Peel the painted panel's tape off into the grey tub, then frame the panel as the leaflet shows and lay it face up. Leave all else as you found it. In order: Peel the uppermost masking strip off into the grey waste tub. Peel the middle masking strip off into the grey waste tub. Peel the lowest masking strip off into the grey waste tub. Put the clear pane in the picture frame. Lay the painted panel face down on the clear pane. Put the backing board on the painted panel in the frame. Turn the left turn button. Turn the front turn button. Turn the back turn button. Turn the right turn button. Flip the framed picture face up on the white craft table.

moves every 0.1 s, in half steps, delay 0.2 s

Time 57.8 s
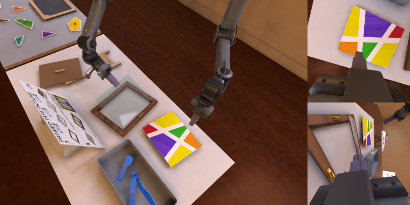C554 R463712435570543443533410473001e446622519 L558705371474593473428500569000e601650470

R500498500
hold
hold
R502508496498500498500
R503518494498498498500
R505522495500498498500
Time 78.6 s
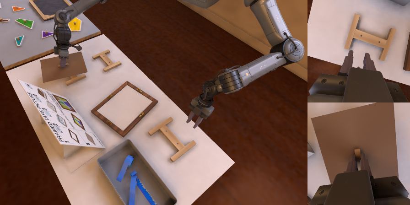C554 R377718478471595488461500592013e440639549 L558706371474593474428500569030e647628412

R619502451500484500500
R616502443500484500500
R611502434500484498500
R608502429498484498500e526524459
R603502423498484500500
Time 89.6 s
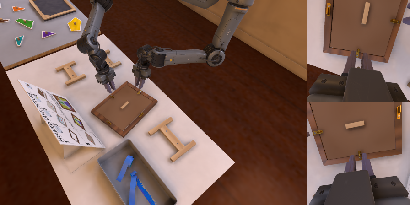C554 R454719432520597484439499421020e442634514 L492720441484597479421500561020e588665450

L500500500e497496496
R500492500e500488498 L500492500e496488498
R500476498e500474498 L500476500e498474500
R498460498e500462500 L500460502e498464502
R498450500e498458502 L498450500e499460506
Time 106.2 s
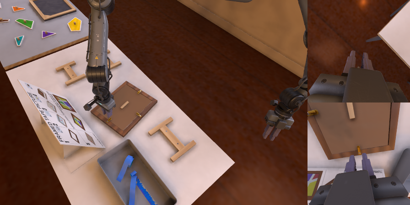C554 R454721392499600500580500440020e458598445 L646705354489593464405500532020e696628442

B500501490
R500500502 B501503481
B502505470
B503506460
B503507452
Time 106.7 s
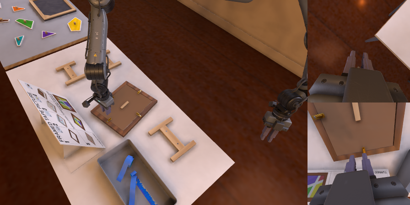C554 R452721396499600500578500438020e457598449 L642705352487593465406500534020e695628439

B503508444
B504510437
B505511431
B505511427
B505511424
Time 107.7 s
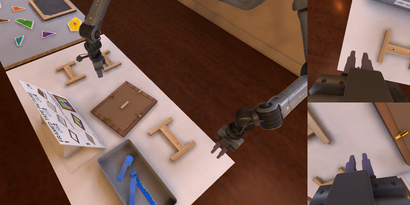C554 R433721462499600500540500408020e463598506 L580705333472593475433501575020e668628385

B504510435
B504509441
B503508448
B503507456
B502505466
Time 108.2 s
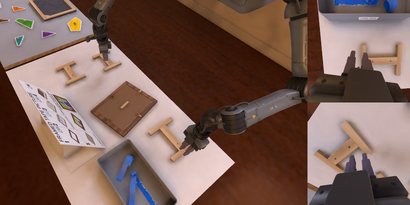C554 R437721499499600500514500401020e477598534 L546705336467593483455501589020e643628363

B501503476
B501502486
hold
hold
hold
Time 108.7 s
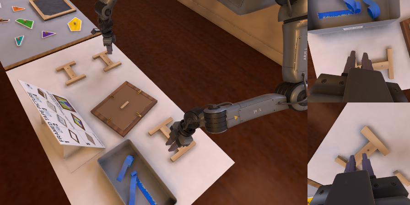C554 R442721515499600500502500400020e486598545 L530705341465593487466500594020e630628356

hold
hold
hold
R510500471496518498500
R520500440494538497504
R530500407490558497500
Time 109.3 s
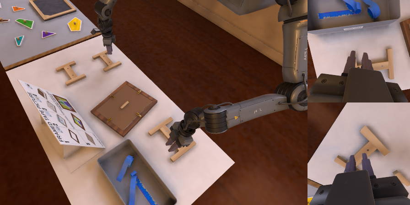C554 R442721515499600500502500400020e485598545 L530705340465593487466500594020e630628356

R535498386489572494507
R540498378489578493500
R538498376487580494500
R538498376487580494500
R538498378487580494505
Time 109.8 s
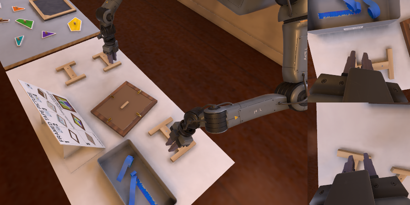C554 R450720490502600491449493415027e487604539 L530705340465593487466500594020e630628356

R536498376487580494500e514536455
R536498378487578494503
R536498378487578494500
R538498380487580492503
R536498378487580492500
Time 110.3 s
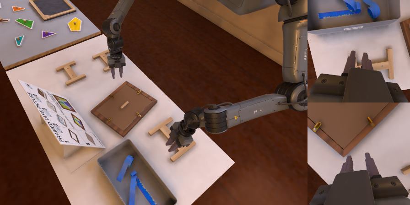C554 R459720459496598480406490468035e491615529 L530705340465593487466501594020e630628356

R534498379489580494500
R532508391488572496500
R528520409490562497500
R517536448494538497500
R505544480496512499503
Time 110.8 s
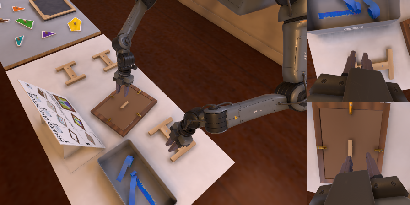C554 R470720422484596475412497548038e502626509 L530705340465593487466501594020e630628356

R498532502
hold
hold
hold
hold
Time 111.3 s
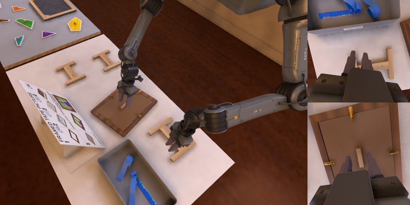C554 R472728416481595475421500562041e507629500 L530705340465593487466500594020e630628356

hold
R500512502
R499526504
R501530504502500500500
R502524502
R498512502
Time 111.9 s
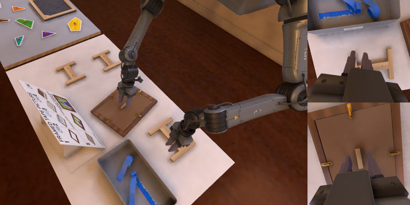C554 R472731416481595476421500561041e508629498 L530705340465593487466500594020e630628356

R498504502
hold
R502500498500500500460
hold
hold
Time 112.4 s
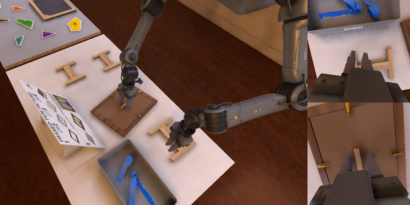C554 R472734417481595476421499561041e509630496 L530705340465593487466500594020e630628356

hold
hold
hold
hold
hold
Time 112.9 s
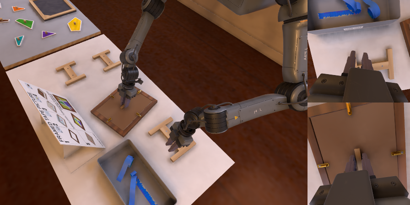C554 R472734416481595476421499561020e509630496 L530705340465593487466500594020e630628356

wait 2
R500486500e489494509 L489498519514496504503
R500470500 L475496539527494510508
R494460497498500498500 L458492559540490515500
R494456497495500495500 L452490572552486519507
R496458499491500491500 L447488580556486519500
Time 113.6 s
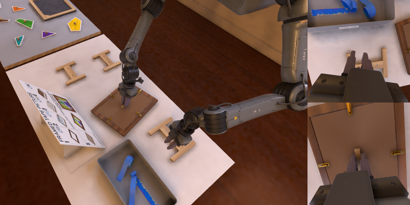C554 R473731417481595477421499561013e508629498 L528705345462592495464490593025e629630357

R498462502490500487500 L447488582558486520505
R496466501486500484500 L445486580558486520500
R494468499484500484500 L446484578558486520506
R496472501484500482500 L448482576558486520500
R496474501484500480500 L446482576556486519500
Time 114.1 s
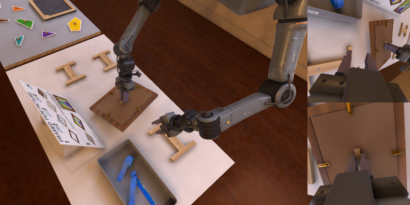C554 R472721417491594468422513561013e504628505 L514702366444576534459439568037e621637366

R496476501486500482500 L445492567544488516500
R496478501488500484500 L446502562533490512500
R496480501488500484500 L453512548517494508500
R496482501490500487500 L462516531506498503503
R498488500493500493500 L478512513
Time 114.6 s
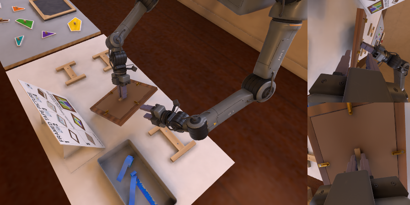C554 R471715417507589456426535558013e502626508 L499699386429544555465410528043e610642377

R498494498
hold
hold
L498500500
hold
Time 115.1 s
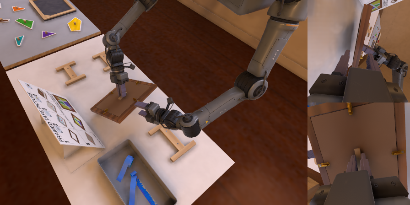C554 R471714417513586451428542556013e501626508 L494701390428542555466409525046e605643379

hold
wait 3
R498494498 L498500498
hold
hold
hold
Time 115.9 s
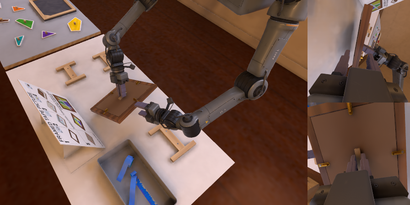C554 R471714417513586451428542556013e501626508 L494701390428542555466409525046e605643379

hold
L480508512
L465518524
R496496501 L458520529
L463520523
L478512513
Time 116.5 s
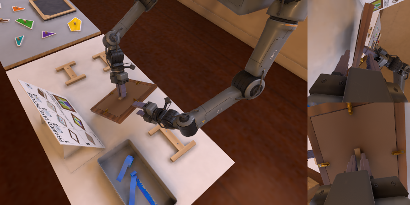C554 R471713417513586451428542556013e501626508 L491703391428542555466409525046e601642380

L493502505498502500500
hold
L500500498500500500460
L498500498500498500460
L498500500500500500460
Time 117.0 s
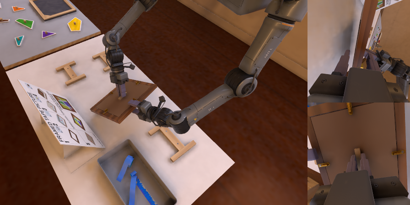C554 R471713417513586451428542556013e501626507 L485706396429543556467409526046e595641381

L500500500
hold
L500500498500500500462
hold
hold
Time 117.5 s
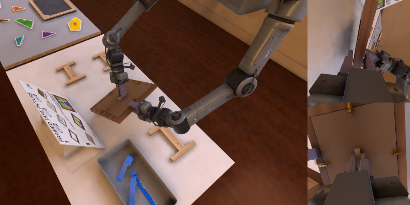C554 R471713417513586451428542556013e501626508 L485706396429542556467409526031e595641381

hold
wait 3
R498500500500500500521
hold
hold
L498496502
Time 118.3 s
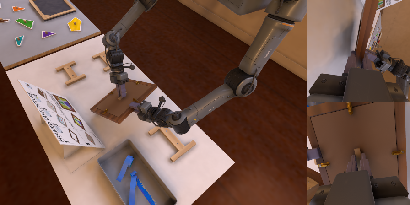C554 R471714417513587452428542556013e501626507 L485706396429542556467409526018e595641381

hold
hold
R496488503
R489466511
R478454531500502502500
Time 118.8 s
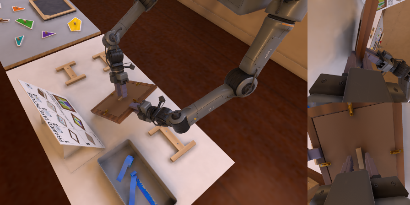C554 R471713417513587452428542556034e501626507 L485707396429545555465411528018e595641381

R468454562503506506500
R468468591509510511500e492494594 L500484502
R470488607512512516500 L501462504
R475504614514514518500 L501436504491506507500
R475508616514514518500 L503412504470516514500
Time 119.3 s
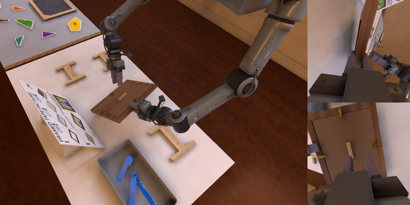C554 R464703430506588454429536560034e499624523 L485706396429545555465411528018e596642381

R473508615514514518500 L503396508457526519500
R473506615514514518500 L503384508453532520500
R473506613514514518500 L501380510451538522500
R474504610512514518500 L502382512449542522500
R477504596510512515500e516470565 L502390514447548523500
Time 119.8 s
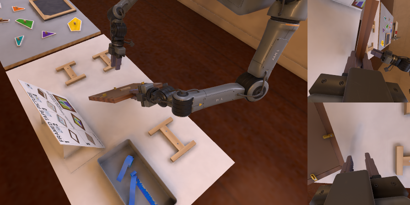C554 R457705465483593468434513574034e503621549 L487680397436559549484427566018e604641376

R485504573509510511500e510474546 L502402514446552525500
R491502541505506507500 L502420516448554528500e467448441
R496500516 L504438517450558528500e472440436
R498500502502500502500 L506460517454560528500e481446447
L504478519456560531500e490464466
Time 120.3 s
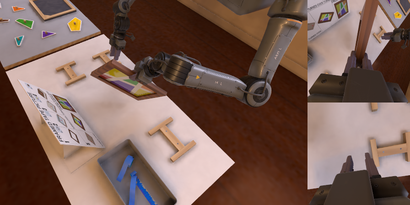C554 R453706485471593477440501580034e507615564 L488655402445573542535474590018e595630361

R500500500500500500500 L505496521457562535500e504486482
L506514519461562537500e517500490
L503532521462560541500e531508496
L504550519464558546500e542514499
L504570519466556548500e548520504
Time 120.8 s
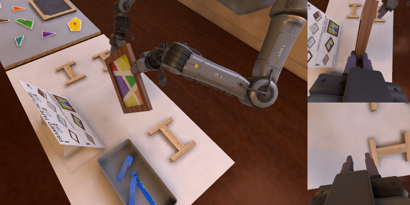C554 R453706485470593477440500580034e507615564 L490655407446573542580528554018e593622352

L502586516465552550500e545522508
L502598514467548550500
L502604512469544550500
L501604510469538550500
L501594510471532549500
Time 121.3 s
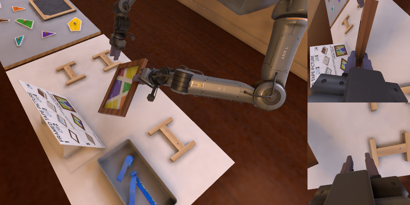C554 R453706485470593477440500580034e507615564 L490678412438561549568573496018e604627354

L499574508481522536500
L499554504492508517500
L498530502
L500510500501500504500
hold
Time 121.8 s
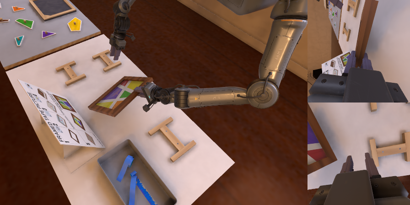C554 R452706485470593477440500580034e507615564 L491699415432552552541586469018e605632360

hold
hold
L498496502503500508500
L498500502
L498514500
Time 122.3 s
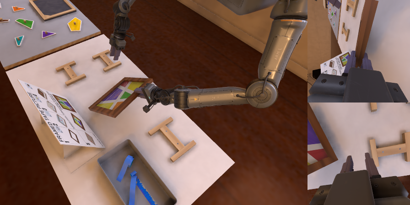C554 R453706485470593477440500580034e507615564 L491700415432552553541586469018e604632361

L498528500
L498532500
L500528498503500506500
L505524495505500509500
L509524491508500513500
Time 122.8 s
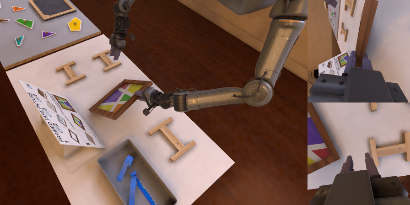C554 R453706485470593477440500580034e507615564 L491707415432550553540587469018e603634364

L513530490512498518500
L516534488514498520500
L516534488514500520500
L511532489510500513524
L505518495505500507500
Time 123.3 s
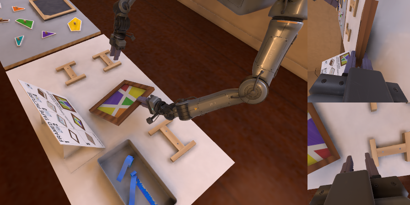C554 R453706485470593477440500580034e507615564 L494715413426537557529593477018e602637369

L502506498
hold
hold
hold
L500502500
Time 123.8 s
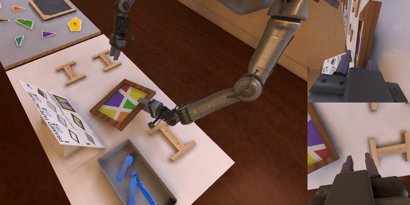C554 R452706485470593477440500580034e507615564 L495719411424529559523596482042e600639373

L502512498495500493500
L502522496488500484500
L505526493484500482500
L507528493484500482500
L509530493484500480500
